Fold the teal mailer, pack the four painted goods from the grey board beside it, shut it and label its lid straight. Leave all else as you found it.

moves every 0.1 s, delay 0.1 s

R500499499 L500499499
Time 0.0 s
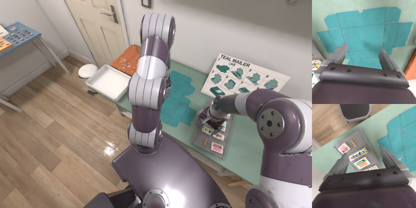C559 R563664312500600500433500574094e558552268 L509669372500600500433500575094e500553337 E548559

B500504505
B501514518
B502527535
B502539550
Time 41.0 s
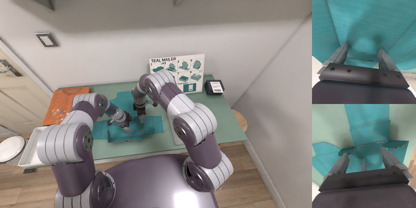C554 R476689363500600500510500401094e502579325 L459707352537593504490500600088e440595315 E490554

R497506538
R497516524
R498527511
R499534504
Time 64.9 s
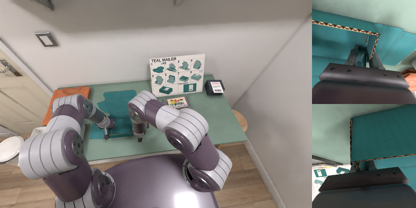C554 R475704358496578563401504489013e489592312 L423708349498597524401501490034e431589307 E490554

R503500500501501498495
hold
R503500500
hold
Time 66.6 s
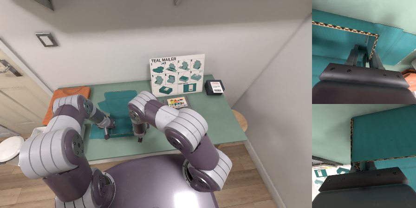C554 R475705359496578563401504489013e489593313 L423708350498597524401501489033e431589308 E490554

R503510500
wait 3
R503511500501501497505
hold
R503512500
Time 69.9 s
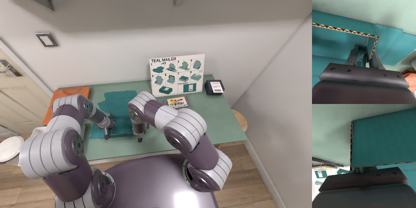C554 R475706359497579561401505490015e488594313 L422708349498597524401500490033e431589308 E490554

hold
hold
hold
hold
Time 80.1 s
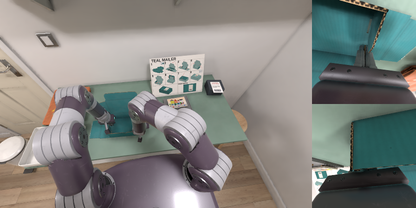C554 R475707359498580560401504490015e488594315 L421707357498597522401500489006e429588318 E490554

L500512500
L500513500
hold
hold
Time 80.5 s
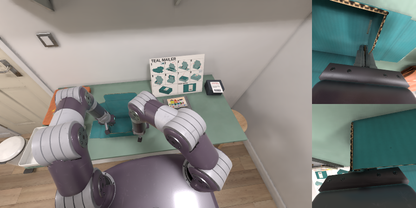C554 R475707360498580560401504490015e488594315 L421708357498597523401500489007e429589318 E490554

hold
hold
R501508502505500498490 L500509501
R501507502 L500507501
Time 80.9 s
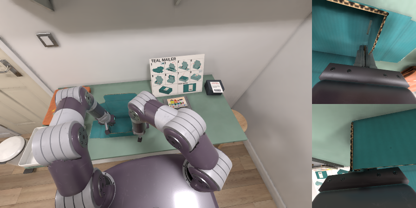C554 R475707359498580560401505490015e488594315 L421708357498597523401500489006e429589318 E490554

R501504502505500498500 L500504499
R501502501 L500502499498501500527
R501500501505500497500
R501499501
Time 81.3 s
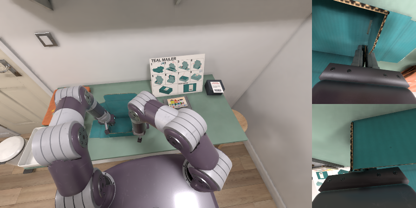C554 R475706358498579561400503491013e489593312 L422707356498598522401500490029e430588316 E490554

R501499501504501497500
L501501496
L501498492
L501493487
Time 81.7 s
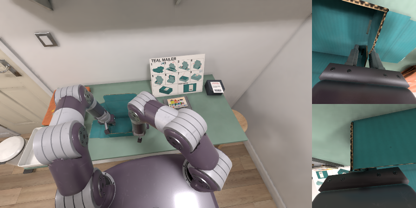C554 R475706358497579562400503491013e488593312 L422707355498598521401500490033e430588317 E490554

L501487486
L501481484500500501500
L501471487501500502500
L500464490501499503500
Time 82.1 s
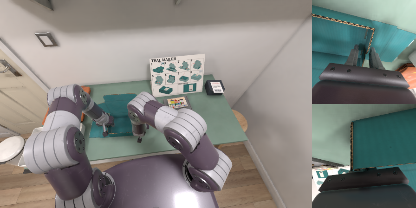C554 R475706358497578562400503492013e488594312 L422700349497598521401499490033e430582312 E490554

R504501500 L495469493499499502500
R506501501 L490480495497500501500
R507501501 L487492497496500499500
R506500500 L486500498494500498500
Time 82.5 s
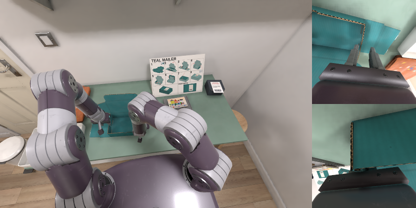C554 R476706358498578562400503492013e489594312 L419689347495598520401497489033e429568312 E490554

R506500499 L485502497494500499500
R506501500 L484502497494500499500
R507501500 L482503498494500499476
R507501499 L470508497492500498500
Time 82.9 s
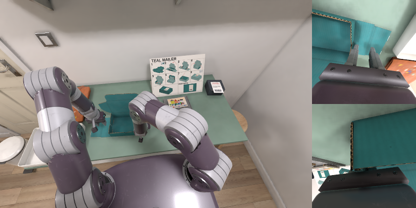C554 R477706358498578562400503493013e490593312 L412690346497599511401499490033e424568315 E490554

R507501500 L457514497490500498500
R505501500 L454521497493500499500
L459526497
L470521498
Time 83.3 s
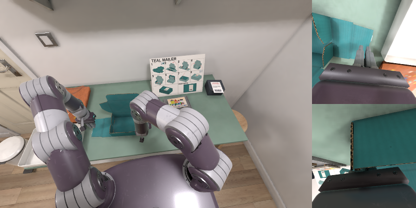C554 R479706358498578562400503492013e491593313 L394697345501600499401501490009e412578315 E490554

L482514498
L492511499
L499512500
L501513500
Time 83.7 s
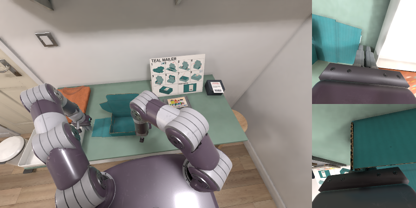C554 R479706358498578563400503493013e491593313 L386704345500600500401500490009e406586316 E490554

L501512500
L501509500
L501505499
L502504499
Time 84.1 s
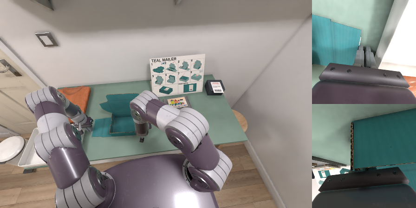C554 R479706358498578562400503493013e491593313 L386709345500600500401500490009e405591317 E490554

L502504499
L501505499
L501506499
hold
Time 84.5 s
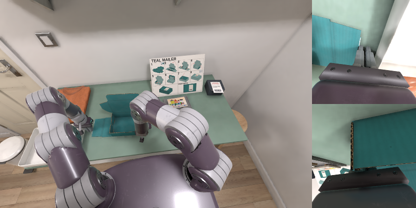C554 R479706359498578563400503493013e490593313 L386709346500600500401500490009e404592317 E490554

hold
L502504499500500500491
L502501500
L502501503500501500500
R501499500500500500500 L500499500500500500505
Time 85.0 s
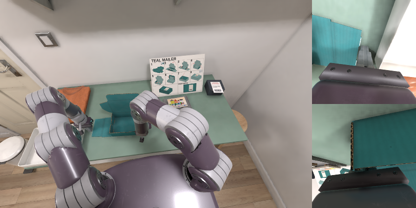C554 R479706359498578562400503493013e490593313 L386709345500600500401500490000e405591317 E490554

hold
hold
R501499499
hold
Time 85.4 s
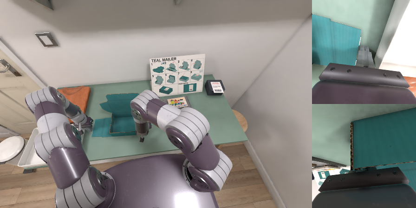C554 R479706358497579562400502492013e491593313 L386709345500600500401500490000e405591316 E490554

R501500499
R503501499502499497500
R504502500503499495500
L502499501
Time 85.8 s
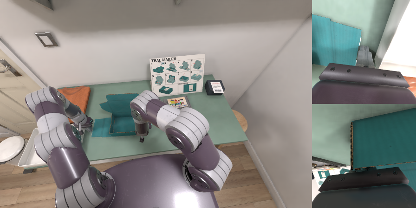C554 R479706358497578562400503492013e491593313 L386709345500600500401500490000e405591317 E490554

L502499503500501500500
L502499504500502500500
L502499504500502500500
L501499503500502500500
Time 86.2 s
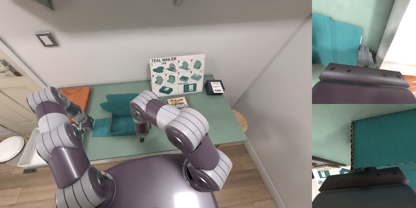C554 R479706358498578562400503492013e491593313 L387709347500600500400500492000e405592317 E490554

L501499503500502501500
L502499504
L502499504500502500500
L503499504
